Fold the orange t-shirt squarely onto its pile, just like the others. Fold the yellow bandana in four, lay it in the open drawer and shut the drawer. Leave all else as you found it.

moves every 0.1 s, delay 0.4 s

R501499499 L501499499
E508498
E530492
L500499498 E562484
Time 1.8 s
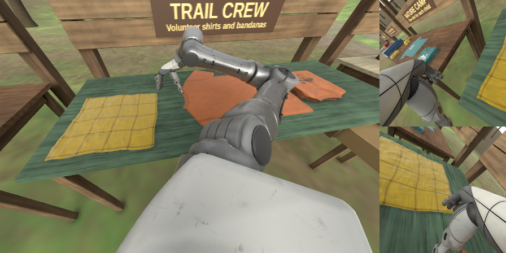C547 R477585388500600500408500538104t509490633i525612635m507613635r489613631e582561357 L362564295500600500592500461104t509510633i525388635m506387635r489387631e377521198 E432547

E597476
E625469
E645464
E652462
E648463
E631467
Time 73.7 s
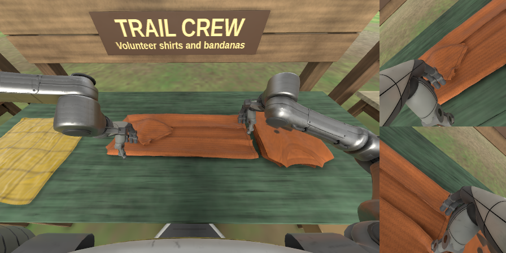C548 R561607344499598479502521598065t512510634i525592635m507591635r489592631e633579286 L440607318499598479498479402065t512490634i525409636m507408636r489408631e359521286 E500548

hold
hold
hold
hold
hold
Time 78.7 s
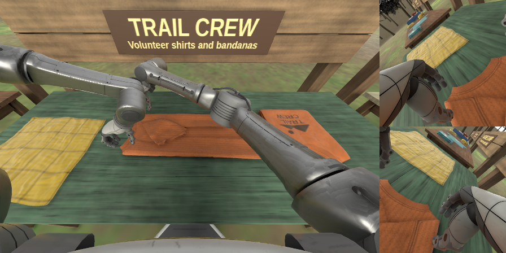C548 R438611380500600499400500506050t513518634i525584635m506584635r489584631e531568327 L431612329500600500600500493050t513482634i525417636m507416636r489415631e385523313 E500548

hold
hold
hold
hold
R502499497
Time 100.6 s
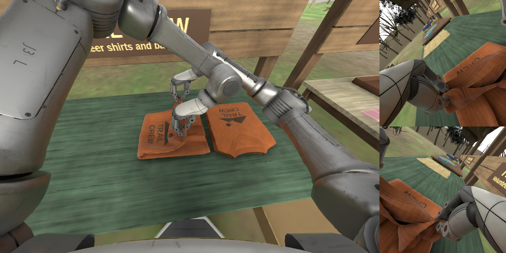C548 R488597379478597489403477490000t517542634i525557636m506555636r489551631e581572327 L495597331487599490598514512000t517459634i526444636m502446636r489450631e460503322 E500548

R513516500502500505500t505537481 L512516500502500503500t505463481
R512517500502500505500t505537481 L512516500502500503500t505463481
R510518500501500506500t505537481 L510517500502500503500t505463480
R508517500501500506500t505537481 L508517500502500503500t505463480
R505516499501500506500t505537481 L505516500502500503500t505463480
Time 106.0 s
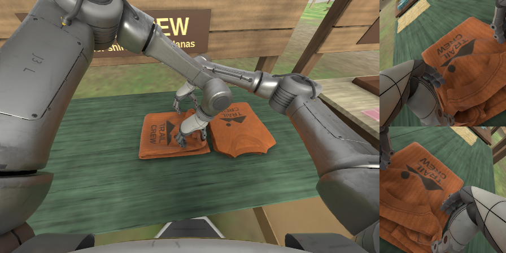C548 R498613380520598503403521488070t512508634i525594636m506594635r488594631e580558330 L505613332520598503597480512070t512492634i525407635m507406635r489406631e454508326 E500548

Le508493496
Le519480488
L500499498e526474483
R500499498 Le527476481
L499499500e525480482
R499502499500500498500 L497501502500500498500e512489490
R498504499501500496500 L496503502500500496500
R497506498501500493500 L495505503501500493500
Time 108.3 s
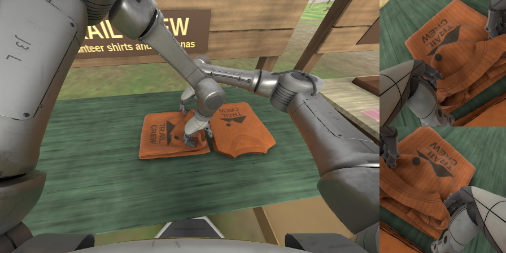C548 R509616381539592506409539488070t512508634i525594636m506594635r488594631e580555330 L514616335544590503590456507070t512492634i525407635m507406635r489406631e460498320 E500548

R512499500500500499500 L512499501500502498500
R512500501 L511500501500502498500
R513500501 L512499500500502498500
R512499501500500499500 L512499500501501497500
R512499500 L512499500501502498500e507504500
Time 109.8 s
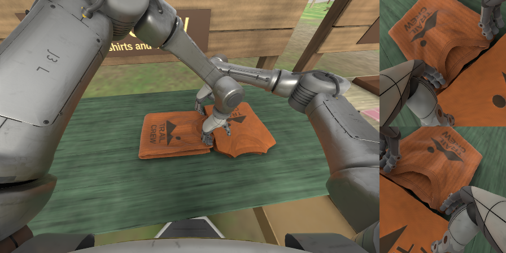C548 R528616384542591505410542488070t512508634i525594636m506594635r488594631e592554326 L534615336551586498586449498070t512492634i525406635m507406635r489406631e467503320 E500548

R500499499
hold
hold
R498493499500500501500t501504500i500497500m500497500r500497500 L498493499500500501500t501495500i500505500m500503500r500504500
R497486499t501506500i500496500m500495500r500495500 L497486499500499502500t501494500i500506500m500505500r500505500
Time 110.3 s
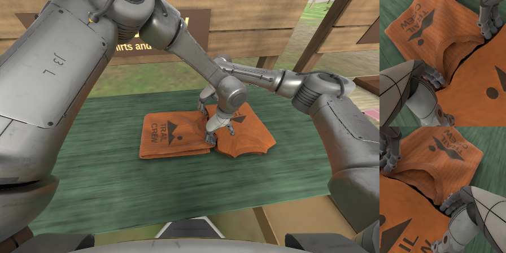C548 R532616384542591505410542488070t512508634i525594636m506594635r488594631e594554325 L537615337552585497585448496070t512492634i525406635m507406635r489406631e469504320 E500548

R496478498500500502500i500496500m500495500r500495500 L496478498501498503500i500506500r500505500
R494474497500500503500t500501500i500501500m501500500r500496500 L494475497500498504500t500499500i500501500m500500501r500504500
R490478497500500504500t500509500i500495500m500498500r500496500 L491479497500498505500t500492500i500505500m500502500r500505500
R486485498499500504500t500501500i500499500r500499500 L487487498500497506500t500499500i500501500m500501500r500501500
R480491498499500504500t500503500i500498500m500498500r500499500 L481493497500497506500t500496500i500503500m500502500
R475493497499500504500t499497500i500499500m500499500r500501500 L475495496500498506500t500503500i500499500m500501500e495491497
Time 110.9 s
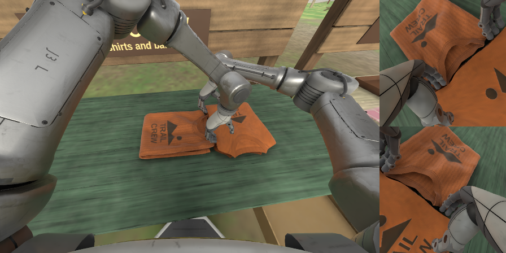C548 R531612384540592505409540488061t512513634i525590636m506589635r488589631e594552325 L536610336550587498587450497060t512487634i525411635m507410635r489410631e469501319 E500548

R469494496500500504500r500501500 L470496495500498506500e491490497
R465494496500500504500 L466495494499497505500e488490497
R461496496500500504500 L463496493499497505500e484491498
R460496496500500504500 L461497494500498506500
R459497495500500504500e473501507 L461498494500498506500
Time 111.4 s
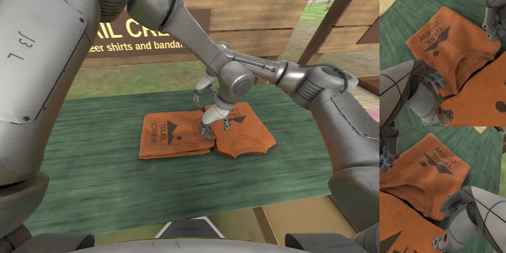C548 R521604383532595504406533488056t513516634i525588636m507588635r488587631e590550327 L527604335540592501592460501055t513484634i525414635m507412635r489413631e466493315 E500548

R459497495499500504500e470500507 L460498494499498506500
R459498495499500504500 L460498493499498506500
R460498495500500504500 L461498493500498506500
R462498495500500504500 L464499494500498506500e480500504
R465499494500500504500 L466500494499498506500e477503507
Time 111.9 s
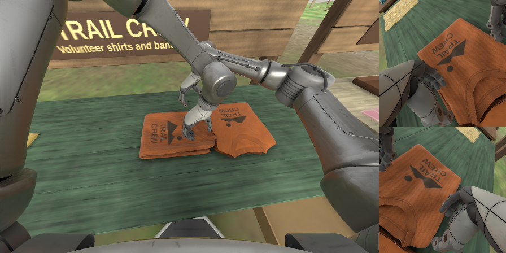C548 R501603382526597504404526488056t513515634i525587636m507587635r488587631e577550331 L507602333532595502595468506057t513485634i525413635m507412635r489413631e457487313 E500548

R467501495500500504500 L467501495499498505500e476505507
R467503495500500504500 L467503494499499504500e473508507
R467504495500500503500 L467504494500499504500e475508505
R466505495500500503500 L467505494500499504500e474511506
R467506494500500503500 L467506494500499505500e474512507
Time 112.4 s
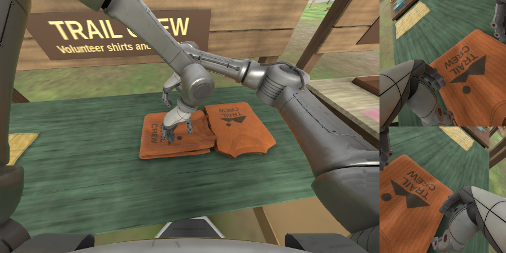C548 R483602380520598502403520487056t513515634i525587636m507587635r488587631e566551333 L489602331523597502597477509057t513485634i525413635m507412635r489413631e448486314 E500548

R467506494500500503500 L467507494499499504500e472515507
R467508494500500503500 L468509494499499504500e472516506
R468509494500500504500 L468510495500499504500e476513504
R471509495 L471509495500499504500e478514504
R476507495501500503500 L476507495500499504500e478516504
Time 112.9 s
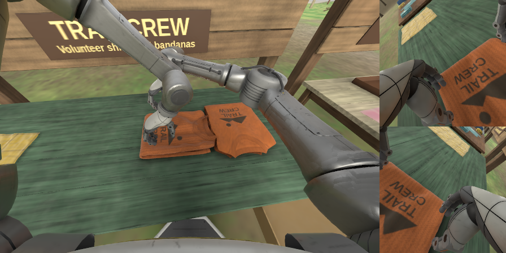C548 R465605378515599501402515487056t513515634i525587636m507587635r488587631e553554333 L472605329516599502598484511057t513485634i525413635m507412635r489413631e434489316 E500548

R482505496 L481506496e483513503
R488504497 L487504497500500502500e491507502
R494501498500500501500
hold
L501499499
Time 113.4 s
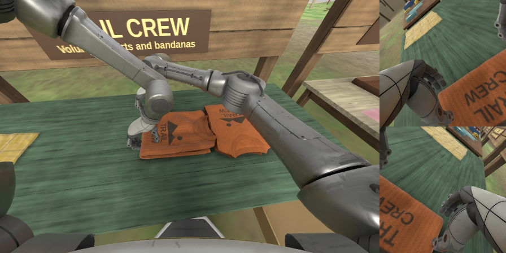C548 R448610376509600501401510487056t513515634i525587636m507587635r488587631e539557331 L455610326510600502599490513057t513485634i525413635m507412635r489413631e419497318 E500548

hold
hold
R501499498
L502499499
L503499500
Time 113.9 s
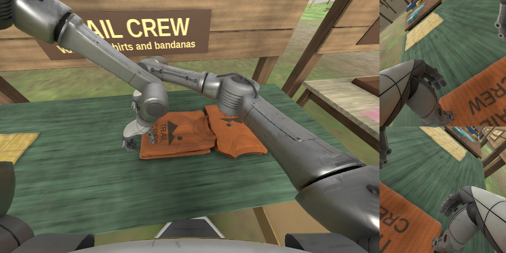C548 R445611376509600501401509487056t513515634i525587636m507587635r488587631e536558330 L452611326508600501599491513057t513485634i525413635m507412635r489413631e418497318 E500548

hold
hold
hold
R501501498 L501501498
R501503498 L501503498
R501506497 L500506498
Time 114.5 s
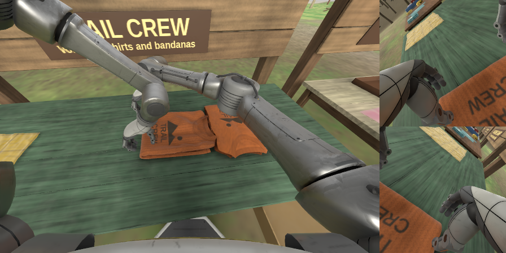C548 R445611376509600501401509487056t513515634i525587636m507587635r488587631e537558330 L452611326508600501599491513057t513485634i525413635m507412635r489413631e419497318 E500548

R501508497 L500508498
R501510497 L500511497
R501511497 L500512497
R501512497 L500513498
R501513497 L500512499
R501513498 L500513499
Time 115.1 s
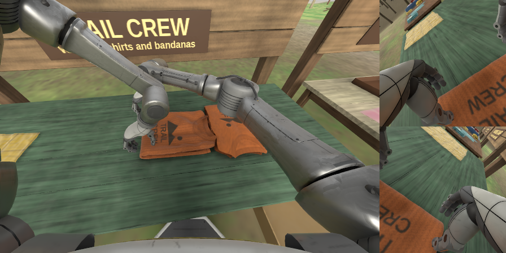C548 R445615375509600501401509487056t513515634i525587636m507587635r488587631e537560330 L452614326508600501599491513057t513485634i525413635m507412635r489413631e419500320 E500548

R501512499 L500512499e499516507
R501511499 L501511499e496518507
R501510498 L501510499e495517506
R501507498 L501507499e498513504
R501504499 L501505499
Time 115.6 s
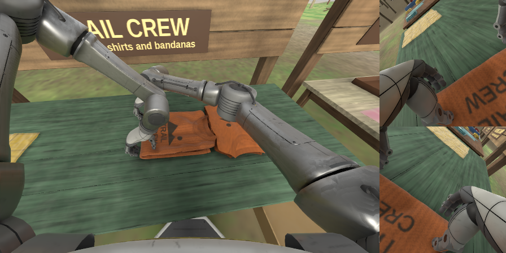C548 R445622375509600501401509487056t513515634i525587636m507587635r488587631e536564329 L452622325508600501599492513057t513485634i525413635m507412635r489413631e421506323 E500548

hold
hold
R502500499
hold
Rt500501501r500499500 Lt500499500i500501500r500501500
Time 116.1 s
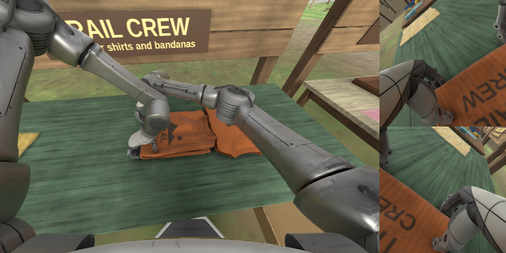C548 R445626375509600501401509487057t513515634i525587636m507587635r488587631e536566329 L452626325509600501599491513057t513485634i525413635m507412635r489413631e419510325 E500548

R502500499t501504500i500496500m500496500r500496500 L502500499t501496500i500504500m500504500r500504500
R503500499t501505500i500495500m500495500r500495500 L503500499t501495500i500505500m500505500r500505500
R504500499i500495500m500495500r500495500 L503500499i500505500m500505500r500505500
R504500499t501504500i500495500m500495500r500495500 L503500500t501496500i500504500m500505500r500505500
R504500499t501504500i500494500m500495500r500495500 L504500500t501496500i500504500m500505500r500505500
R504500499t501504500i500494500m500495500r500495500 L504500499i500504500m500505500r500505500
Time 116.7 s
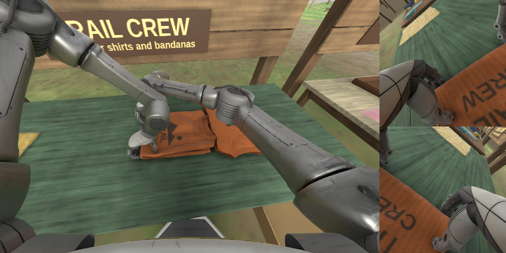C548 R445626375509600501401509487055t513516634i525586636m507587635r488586631e536566329 L452626325509600501599491513055t513485634i525414635m507413635r489414631e419511325 E500548

R504501499t501504500i500494500m500495500r500495500 L504500499t501496500i500504500m500505500r500505500
R505501499t501504500i500494500m500495500r500494500 L504501500i500504500m500505500r500505500
R505500499t501504500i500494500m500495500r500494500 L504501500t500497500i500504500m500505500r499505500
R505501499t501504500i500493499m500495500r500494500 L504500500t500497500i500504500m500505500r499505500
R504501499t501504500i500493499m500495500r500494500 L504500500t500497501i500504500m500505500r500505500
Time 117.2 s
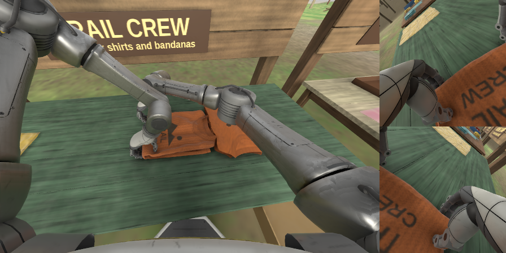C548 R447626375509600501401509487040t514521634i525577636m507578635r488577632e538566329 L453626325509600501599491512041t514479634i525422635m507422635r489423631e421511326 E500548

R504501500t501504500i500494500m500495500r500494500 L504501500t500497501i500505500m500505500r500505500
R505501499t501504500i500495500m500495500r500494500 L504501500t501496500i500505500m500505500r500505500
R505501499t501504501i500494500m500495500r500494499 L504501500t501495500i500505500m500505500r500505500
R505501499t501504501i500493500m500494500r500494499 L505501500t501495500i500505500m500506500r500505500
R504501500t501505500i500493499m500494499r500494500 L504501500i500506500m500506500r500506500
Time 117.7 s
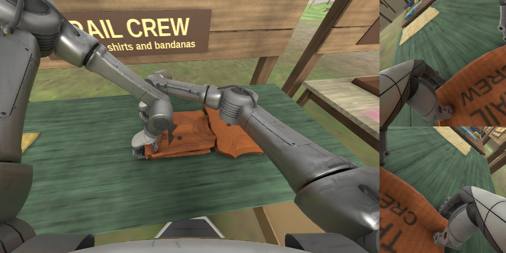C548 R448626375509600501401509487028t514525634i525568635m507570635r488568632e539567330 L455626326509600501599491512030t514475634i525428635m507429635r489430631e422511326 E500548

R505502500t501507500i499491499m500494500r500495500 L504502500t501496501i500506500m500506500r500506500
R505502500t501507500i499492499m500494500r500495500 L504502500t501496500i500507499m500506499r500506500
Rt500502500i499492499m500494500r500494499 Lt501495500i500507499m500507499r500507499
Ri499497499m500492499r500494499 Lt500498500i499507499m500507499r500507499
Rm500492498r500494499 Li499507500m500507499r500507499
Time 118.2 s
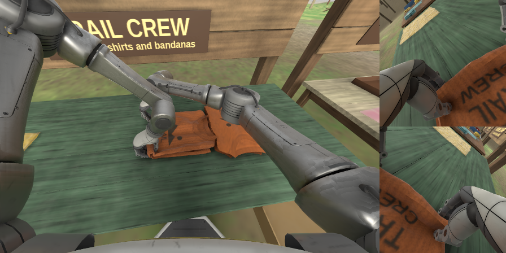C548 R450625375509600501401509487016t515530635i526562636m507563636r488560632e541567330 L456626326509600501599491512018t515469634i525434636m507437636r489438632e423511326 E500548

Rt501508498i499495498m500496498 Li499508499m500502498
Rt503524494i498485495m499493496 Li499509498m499501498
Rt505537486i496478491m499489494 Lt502485497i498509497m499506498
Rt506544480i494475488m498487492 Lt503470490i496516493m499511496
Rt506543480i494476488 Lt505458482i495523489m499514494
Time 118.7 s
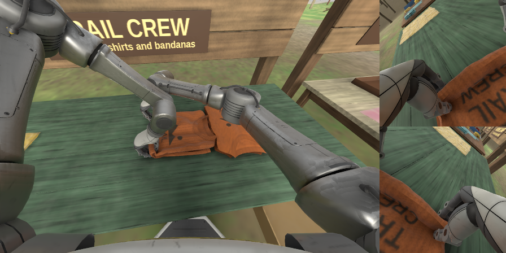C548 R450625376509600501401509487014t515528635i525559637m507557637r488553632e541567330 L457625326509600502599491512014t515470635i525440637m507442637r488445632e423511327 E500548

Rt506542481m499487493r501493497 Lt506456480i495523488m499514493
Rt506542481 Lt505458481
Rt506543481i493476488m501486493 Lt505458481i495522489
Rt506543480 Lt506457480i494522489m500513493r501508496
Rt506544480i493476488m497486493 Lt506457480
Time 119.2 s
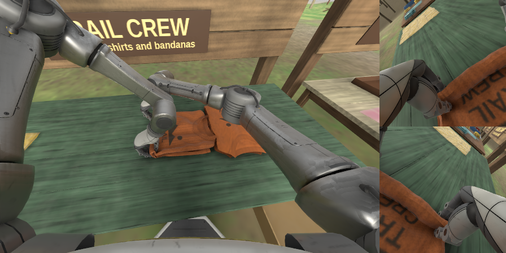C548 R451625376509600501401509487008t516532634i525556636m504557636r488554632e541567330 L457625326509600502599491512007t516468635i524445635m506445635r488446632e423511327 E500548

Rt506544480 Lt506457480i493522489m498514493
Rt506544480 Lt506456480i493522489m496513494r500506497
Rt506544480i493476488m496486493 Lt506456480
Rt506544480 Lt506456480
Rt506545480 Lt506456480i493523489m500514493
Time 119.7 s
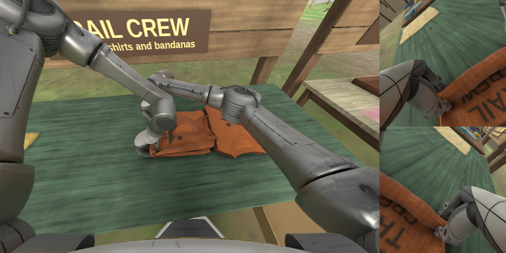C548 R451625376509600501401509487007t515532635i526555636m510556636r489553632e541567330 L457625326509600502599491513006t516467635i526446635m509446635r489446632e423511327 E500548

Rt506545480i493476488m496486493 Lt506456480
Rt506545480 Lt506455480
Rt506545480 Lt506454480
Rt506546480m496485493 Lt506454480
Rt506546480 Lt506454480
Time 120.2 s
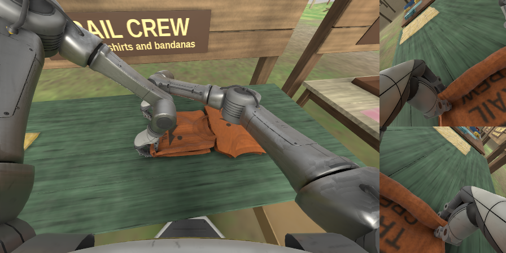C548 R451625376509600501401509487007t515532635i526554636m510556636r489553632e541567330 L457625326509600502599491513006t515468635i525447635m503447636r489448631e423511327 E500548

Rt506546479m498485492 Lt506454479
Rt506546479 Lt506454479
Rt506546479r500494497 Lt506454479
Rt506546479 Lt506454479
Rt506546479 Lt506454479
Rt506546479 Lt506454479
